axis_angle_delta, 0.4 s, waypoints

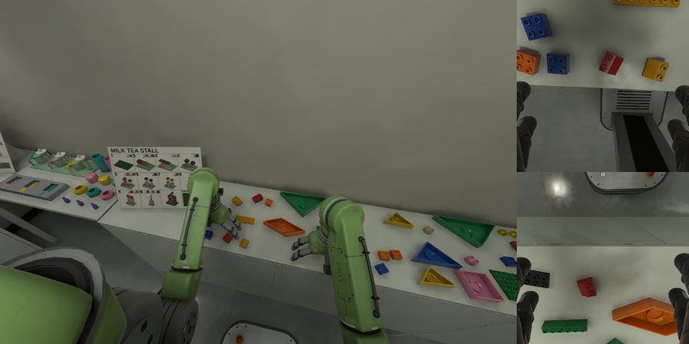R 366 -131 127, 0 0 -100, 0 100 0, 126, tips 18 -74 147, 18 74 147, -18 74 147, -18 -74 147. L 403 221 127, 0 0 -100, 0 -100 0, 126, tips 18 74 147, 18 -74 147, -18 -74 147, -18 74 147. Base. Camera 114 17 734, 71 13 -70, 18 -98 0

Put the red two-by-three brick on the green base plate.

right position: 0.0 -0.1 0.0; rotation: 0.69 -0.72 -0.01 0.1
left position: 0.0 0.0 0.0; rotation: 0.70 -0.72 -0.01 0.1
base: 2.9 4.9 -0.9
